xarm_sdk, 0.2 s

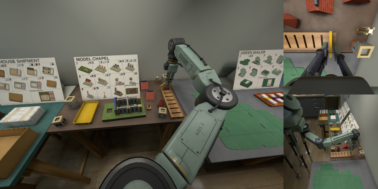R 795 -251 946, 0 0 -100, 100 0 0, 16. Base. Head -5 43. Camera 239 -7 1346, 73 -7 -68, -9 -100 0
arm.set_servo_cartesian([794.9, -250.8, 945.8, 179.8, 0.2, 90.0])
arm.set_gripper_position(115)
base.move(0.0, 0.0, 0.0)
head.move(-5.1, 42.7)

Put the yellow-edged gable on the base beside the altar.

arm.set_servo_cartesian([795.0, -250.7, 946.0, 179.8, 0.2, 90.0])
arm.set_gripper_position(2)
